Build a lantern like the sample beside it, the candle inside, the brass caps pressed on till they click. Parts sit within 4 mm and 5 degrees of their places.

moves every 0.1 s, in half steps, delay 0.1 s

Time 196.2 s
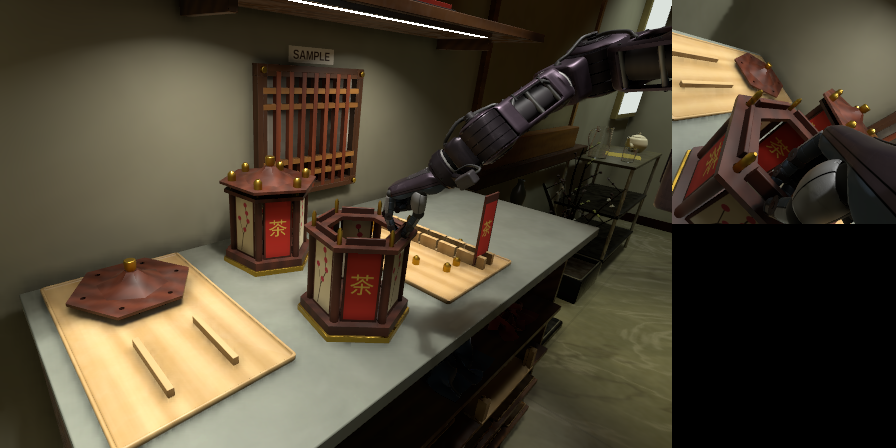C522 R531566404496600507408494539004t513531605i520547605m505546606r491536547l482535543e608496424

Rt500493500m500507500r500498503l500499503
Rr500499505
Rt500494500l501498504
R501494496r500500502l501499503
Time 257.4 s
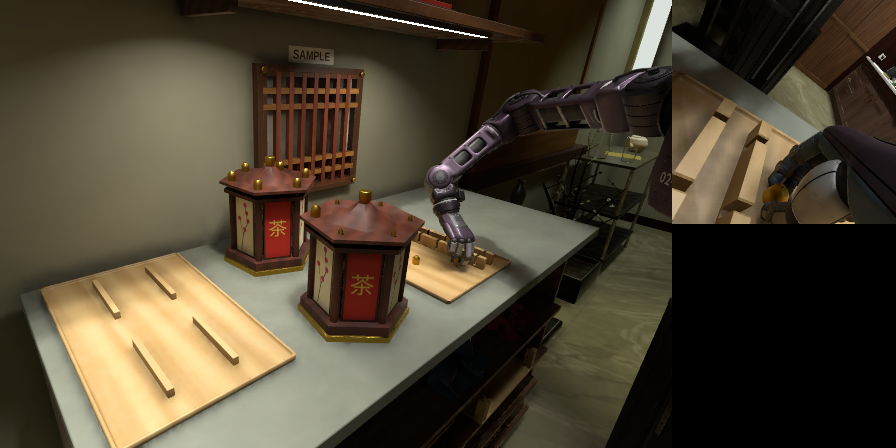C522 R581608465500600500546500411013t513527605i520551606m505552606r492533556l482533550e616522494

Rt501512496i499496498m500496498r500500498l500500498
Rt501513496i499494498m500495498r500500497l501500498
R501496497m500494498l501500498
R501486497i499493498r500500498l501500498
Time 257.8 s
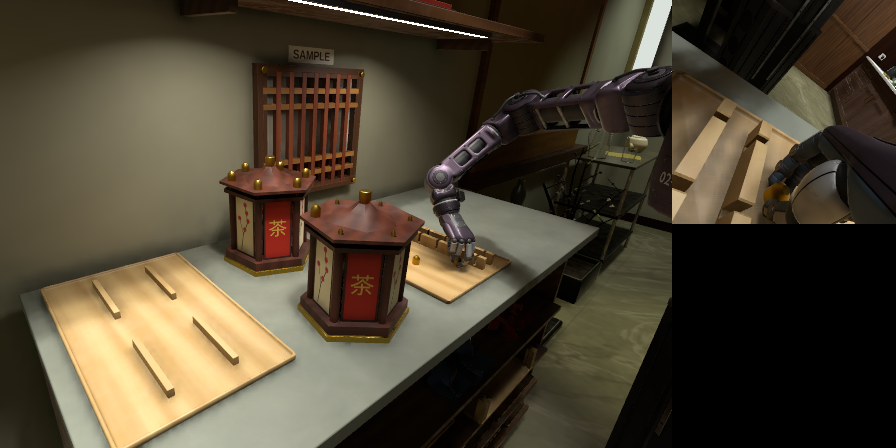C522 R581608465500600500546500411011t513529604i520551605m505552605r492533553l482533549e616522494

R497472497r500500498l500500498
R484458494500504500500r500500498l500500498
R469446490500510500500
R451440482500516500500r500500498l500500498
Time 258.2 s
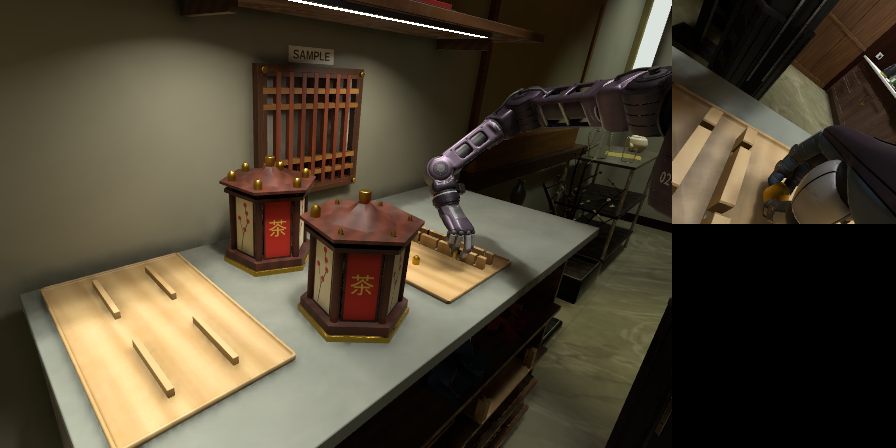C522 R579602464500600500545500410010t513529604i520551605m505552605r492533551l482533546e617520495

R433434477500520500500
R423432473500522500500
R421430474500524500500r500501498l500501499
R421432474500524500500
